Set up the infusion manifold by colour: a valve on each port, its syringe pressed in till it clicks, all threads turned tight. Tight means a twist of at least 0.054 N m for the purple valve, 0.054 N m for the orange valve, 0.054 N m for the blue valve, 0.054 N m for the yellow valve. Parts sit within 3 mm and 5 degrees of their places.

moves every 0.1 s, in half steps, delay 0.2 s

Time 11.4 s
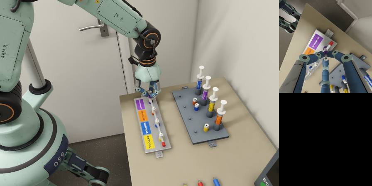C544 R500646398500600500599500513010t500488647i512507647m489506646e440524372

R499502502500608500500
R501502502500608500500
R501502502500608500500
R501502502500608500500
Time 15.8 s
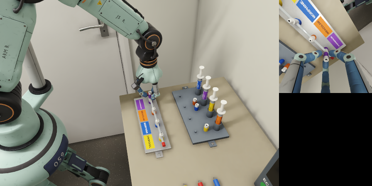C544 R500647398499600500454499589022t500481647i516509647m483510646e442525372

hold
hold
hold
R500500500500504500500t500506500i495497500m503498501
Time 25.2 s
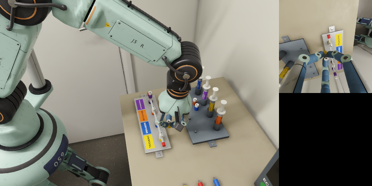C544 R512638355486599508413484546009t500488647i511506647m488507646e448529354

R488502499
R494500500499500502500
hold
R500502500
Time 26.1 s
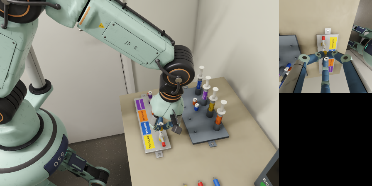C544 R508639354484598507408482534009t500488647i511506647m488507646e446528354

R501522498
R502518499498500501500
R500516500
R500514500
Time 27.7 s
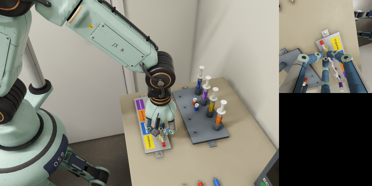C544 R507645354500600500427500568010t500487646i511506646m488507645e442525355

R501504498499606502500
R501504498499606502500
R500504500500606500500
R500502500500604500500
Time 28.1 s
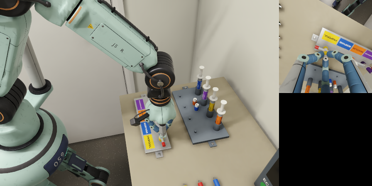C544 R507646354500600501504499600010t500488646i511506646m488507645e442525355

R500502500499604502500t500506498i492498497m505496498
R500504500499604502500
R500504500500602500500
R500504500500604500500
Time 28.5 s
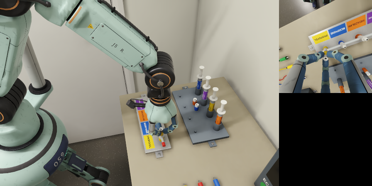C544 R507646354500600500575500567010t500487646i512506646m489507645e442525355

R500504500500606500500
R500504500499604502500
R500504500501604502500
R500504500502604501500
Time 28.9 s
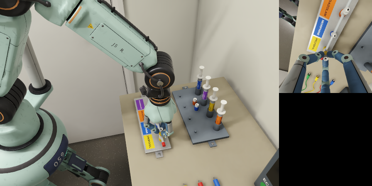C544 R507646354500600500600500495010t500488647i511506646m488507646e442525355

R500504500500604500500
R500504500499606502500
R500504500499604502500
R500504500500606500500
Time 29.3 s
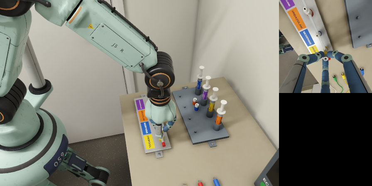C544 R507646354500600501567500426010t500488647i511506646m488507646e442525355

R500504500500604500500
R500504500502604501500
R500504500502604501500
R500502500499604502500
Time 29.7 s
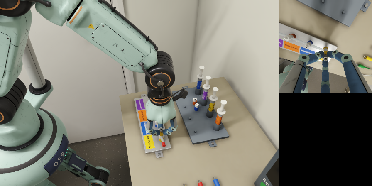C544 R507646354500600500504500400010t500488647i511506646m488506646e442525355

R502502501499606502500
R502504501500602500500
R500504500500586500500
R500504500500568500500
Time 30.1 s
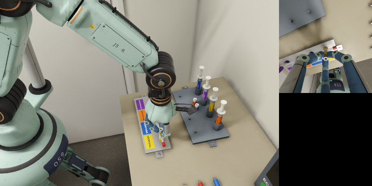C544 R507646354500600500433500426010t500488647i511506646m488506646e442525355

R500504500500538500500
R500502500
hold
hold
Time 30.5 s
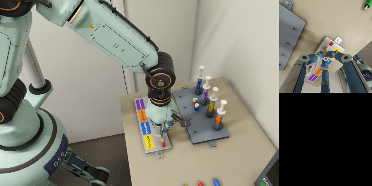C544 R507646354500600500403500477010t500488647i511507646m488507646e442525355

R500504500500498500500t500503499i497499499m503498499
R500504500500494500500t500499500i499500500m501500500
R500502500500484500500t500498500i502501500m498501500
R500502500500472500500t500496500i504502500m496502500
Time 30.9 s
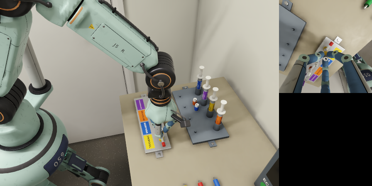C544 R507646354500600500403500477010t500488647i511507646m488506646e442525355

R500502500500456500500t500496500i504502500m496502500
R500502500500438500500t500496500
R500500500500418500500i502501500m499501500
R500500500501400498500
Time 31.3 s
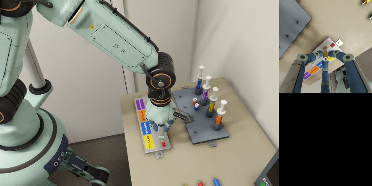C544 R507646354500600500410500457017t500484647i514508646m485508646e442525355

R500500500501392498500
R498500499500392500500
R498500499500392500500
R500502500500394500500
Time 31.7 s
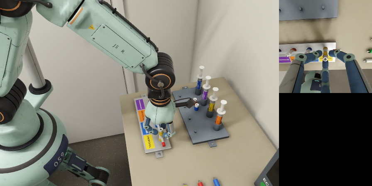C544 R507646354500600500470500405021t500481647i516509646m484509646e442525355

R500502500500394500500
R500500500501392498500
R501500498501392498500
R501500498500392500500
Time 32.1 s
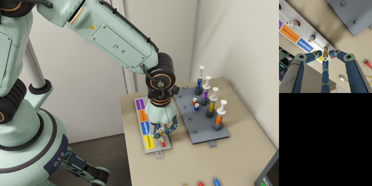C544 R507647354500600500550500413021t500481647i516509646m484509646e442525355

R500500500500390500500
R500502500500392500500
R501502498500392500500
R501500498500392500500
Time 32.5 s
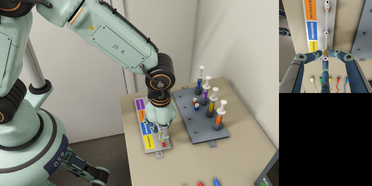C544 R507647354500600501597500478021t500481647i516509646m484509646e442525355

R500500500501392498500
R500500500501390498500
R500500500500392500500
R502500501500392500500
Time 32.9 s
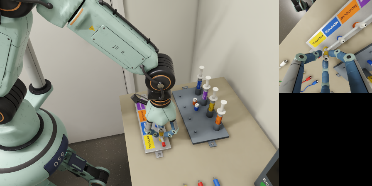C544 R507647353500600501582499557021t500481647i516509646m484509646e442525355

R502502501501390498500
R500502500499396498500
R500500500498410499500
R499500502500430500500
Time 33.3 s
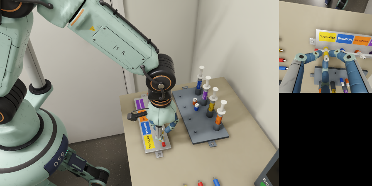C544 R507647353500600501515499599021t500481647i516509646m484509646e443525355

R500500500500462500500
R500500500500488500500
hold
hold
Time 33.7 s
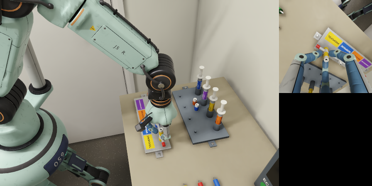C544 R507647353500600501473499596021t500481647i516509646m484509646e443525355

R500500500500504500500t500506500i496498501m504498501
R500500500500506500500
R500500500500510500500t500506500i496497500m504498500
R500500500500514500500t500506499i494497499m505497499
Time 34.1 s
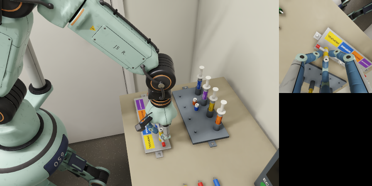C544 R507647354500600501474499597017t500484647i515509647m485508647e443525355

R500500500500532500500t500506499i498499499m505497499
R500500500500554500500t500503499i496498498m503498499
R500500500500576500500t500506496i490495494m508495495
R500500500500592500500t500508495i487493493m510494493
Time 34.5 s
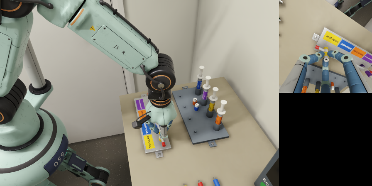C544 R507647353500600501487499599011t500488647i513507648m488507647e443525355

R500500500499600502500m510494494
R500500500499600502500t500509496i486493493m511494494
R500500500500600500500t500510495i485493492m512493493
R500500500500602500500i484493491
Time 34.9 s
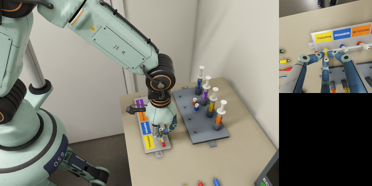C544 R507647353500600500558500581009t500489646i513506647m489506646e443525355

R500500500500600500500t500511494
R500498500500602500500
R501498498500602500500
R502500499500602500500
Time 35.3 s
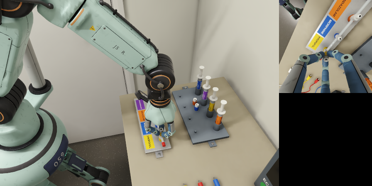C544 R507647354500600500598500518009t500489646i512506647m489506646e443525355

R502500499500600500500
R502498499500600500500
R502498499500602500500
R502498499500602500500
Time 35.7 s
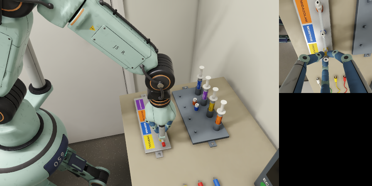C544 R507647354500600500583500444009t500489646i512506647m489505646e443525355

R501498498500602500500
R501498498500602500500
R501498498500600500500
R501498498500600500500
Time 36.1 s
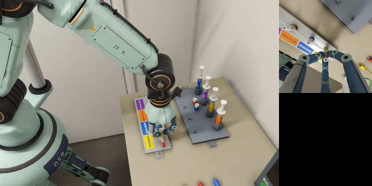C544 R507647354500600500520500402009t500488646i512506647m489505646e443525355

R501498498500602500500
R501498496500602500500
R501498496499600502500i483497492m510491493
R503500497499598502500
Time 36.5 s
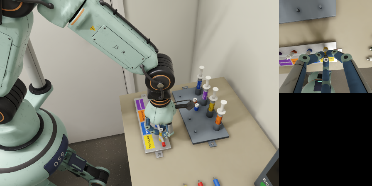C544 R507647354500600501446501416009t500489646i513504647m490508646e443525355

R501500496500584500500
R499498496500564500500t501511494i482499492m509487493
R499498498500536500500t501511495i484501493m509485493
R498498499500514500500t501511494i484503493m509484492
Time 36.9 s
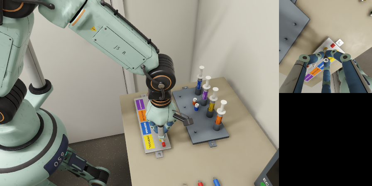C544 R507647354500600501407500462009t500489646i512502646m491510646e443526355

R498498499
Rt501511495i483505493m508483492
R498498499500498500500t501508496i488500495m509490494
R498498499500490500500t500503499i495501499m502495499
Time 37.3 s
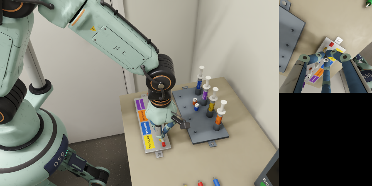C544 R507647354500600501402500478008t500489646i512501646m491510646e443526355

R499496498500484500500t500499500i501501500m499500500
R499482498500486500500t500497500i502502500m497501500
R499466502500484500500t500495499i504503499m496502499
R508460515499456496500t500492499i506506500m492502499
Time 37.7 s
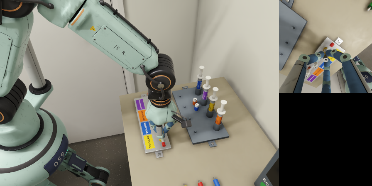C544 R507647354500600501404500471012t500487647i513502646m489511647e443525355

R517462530498424493500t500494500i504506500m494500500
R524474542498406493500i502505501m496499501
R529488545496398491500i500503501m499498501
R530496548494394490500
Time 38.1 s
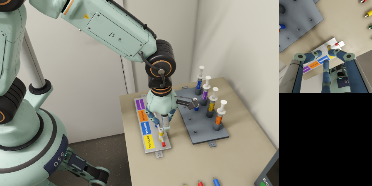C544 R510639358503600500424503435024t500480646i518507646m483512646e439523356

R528500547494394490500i500501500m500499500
R528502549492392490500
R528504547490394491500
R530504548488394490500
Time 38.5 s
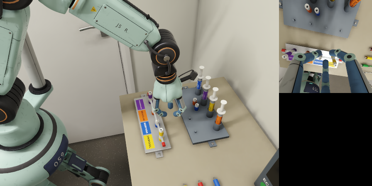C544 R517638369510600501495502400025t500480646i518510647m482511647e440524360

R530504548489394489500
R531506546486396490500
R536506543482394489500
R537508539482394489500
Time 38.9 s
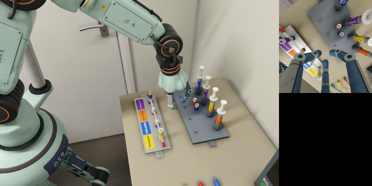C544 R522639378515599502561493421025t500480646i518510647m482510647e443526364

R541510538482396489500
R547512534480404488500
R548514528482416489500
R540512519489448493500
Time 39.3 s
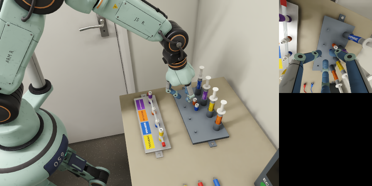C544 R532641388521598503598479499025t500480646i518510647m482510647e448530368

R526510509497482497500
R513506504498496499500
R508502500
hold
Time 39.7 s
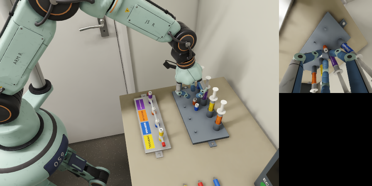C544 R540643392524597503592476532025t500480646i518510647m482510647e454535370

hold
hold
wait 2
R504516501
R508532502501500498500
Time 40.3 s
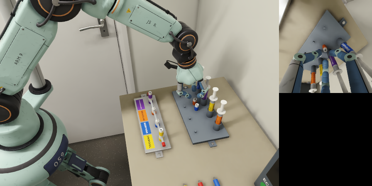C544 R541643392524597503592476532025t500480646i518510647m482510647e454536371

R508538502
R506536502t500505500i496498500m505497500
R502528499
R502518499t500505500i495498500m505497500
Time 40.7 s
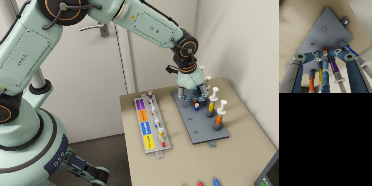C544 R542650392525597503592476532025t500480646i518510647m482510647e457539371

R500510500t500505500i495498500m505497500
Rt500505500i495498500m505497500
Rt500505500i495497500m505497500
Rt500502499i497498498m504498498
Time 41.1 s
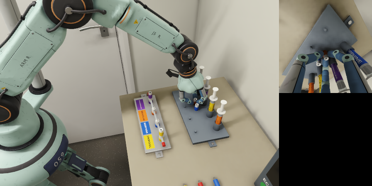C544 R543653392525597503592476532012t500486647i513508647m488507647e459541372

R500496500t500505497i493495495m508495495
R496480499499494502500t500507495i490494493m511494492
R492460498495482503500t500507496i491495495m509495494
R485450496488450505500t500506497i492496496m507496496
